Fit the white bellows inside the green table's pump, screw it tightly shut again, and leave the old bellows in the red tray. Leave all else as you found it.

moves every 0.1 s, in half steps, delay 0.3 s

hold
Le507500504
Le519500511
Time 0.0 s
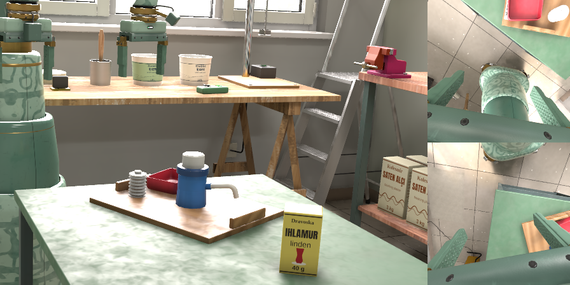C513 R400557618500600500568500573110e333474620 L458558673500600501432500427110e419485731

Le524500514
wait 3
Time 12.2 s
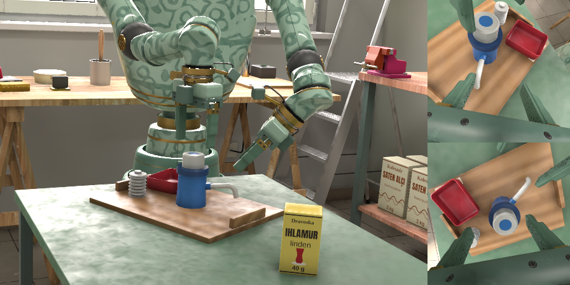C513 R493584609500600501566500425086e455536670 L519595612437576511517499599074e558547677

R496524484499522502500e479486476 L490510457500492500500
R498542492500514500500e479490481 L480522474498494499500
R497558498e484494488 L470536492
R498560499e495492492 L465542500
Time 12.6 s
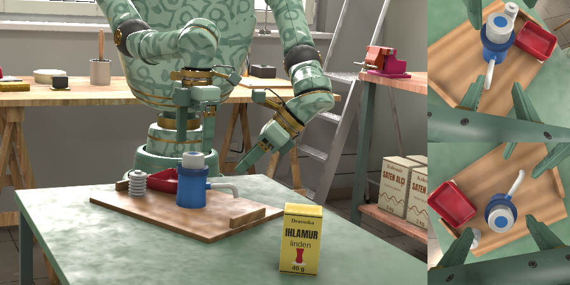C513 R492587606499600500553500415086e452533665 L518596604436576508513500599045e554542671

R498548499e502492497 L470536503
R500530500e503494499 L481526505
R502514501e502496501 L489512503
R500504500
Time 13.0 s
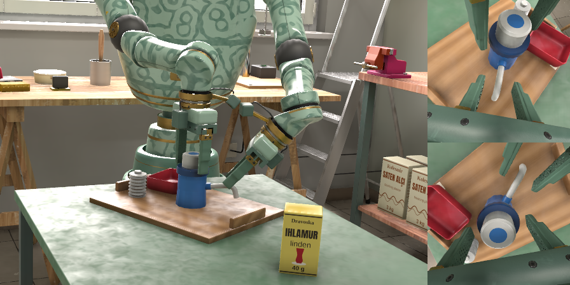C513 R492599605499600500552501414086e451531663 L511604603436577507512500599045e548540668

L500500500
L500500500
hold
hold
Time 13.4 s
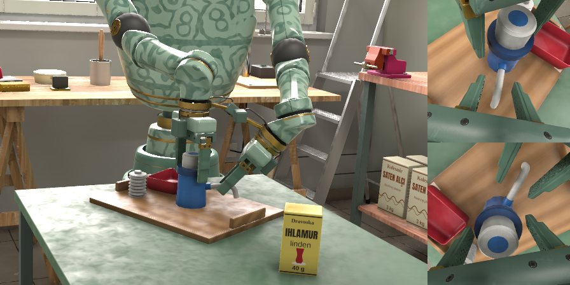C513 R492601605499600500552500414086e451531662 L510606603436577507512500599045e547540668

R499500502500500500460 L499498502500500500460
R499500502500500500460 L499498502500500500460
R499498502500500500460 L502500501500500500472
hold
hold
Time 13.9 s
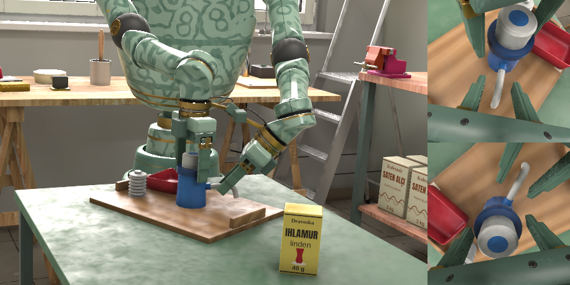C513 R492601605499600500552500414086e451531663 L509606603436577507512500599013e547540668

R500500500
R499500502500500500460 L500500500
R499500502500500500490
R499500502500500500490
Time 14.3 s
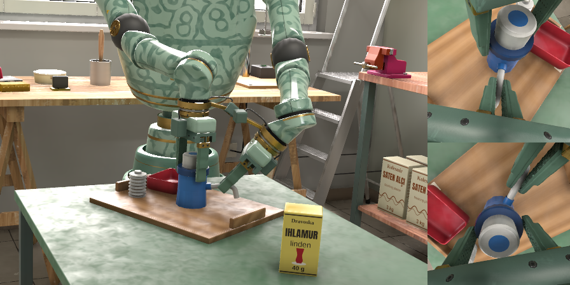C513 R492601605500600500552500414068e451531662 L509606603436577508512500599010e547540667

R502500501500500500490
hold
hold
hold
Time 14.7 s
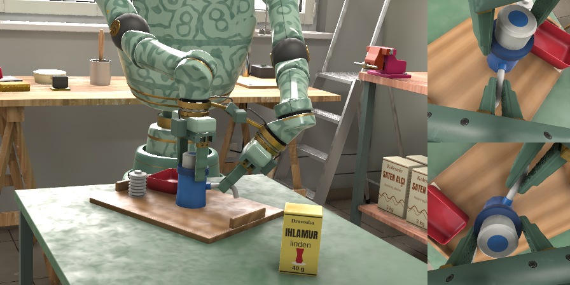C513 R492601605500600500552500414068e451531662 L509606603436577508512500599010e546540667

hold
R499500502500486500500
R499500502500468500500
R499500502500450500500
R499500502500436500500
